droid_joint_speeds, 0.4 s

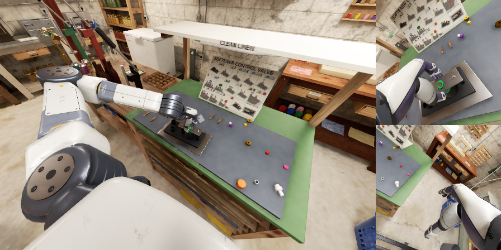R joints 73 111 -24 140 -69 86 -142, 290 -346 1195, 0 0 -100, 100 0 0, 96, tips 15 -12 123, 21 106 124, 4 106 125, -13 107 122, -28 104 102. L joints 102 77 -114 137 46 -67 78, 448 285 953, 1 0 -100, -99 -11 -1, 35, tips 15 -21 124, 24 -71 125, 6 -71 125, -10 -42 56, -22 -42 51. Torso joints 694. Base. Head 37 47. Camera 114 48 1405, 54 41 -73, 60 -80 0

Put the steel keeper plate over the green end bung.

[0.00, 0.00, 0.00, 0.00, 0.00, 0.00, 0.00, 0.00, 0.000, 0.000, 0.000, 0.000, 0.000, 0.000, 0.000, 0.000, 0.000, 0.000, 0.000, 0.000, 0.000, 0.000, 0.000, 0.00, 0.00, 0.00, 0.00, 0.00, 0.00, 0.00, 0.61, -0.002, 0.042, 0.008, 0.004, -0.024, 0.006, 0.002, -0.024, 0.005, 0.001, 0.000, -0.002, 0.000, 0.000, 0.000, 0.000, 0.000, 0.000, 0.000, 0.00, 0.00]
